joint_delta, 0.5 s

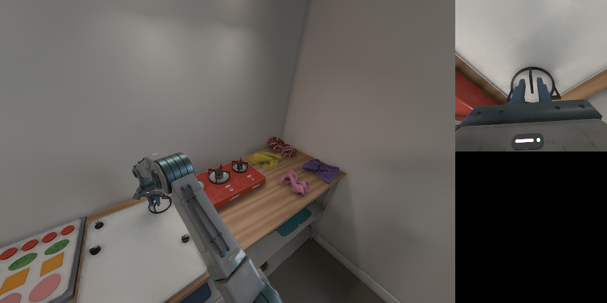R joints -11 50 5 73 -5 57 49, 671 155 61, 1 0 -100, 53 85 0, 24. Torso joints 536. Base. Camera 1 104 711, 74 -44 -51, -51 -86 0

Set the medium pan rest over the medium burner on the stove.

R499506500495500503498476 B500500500
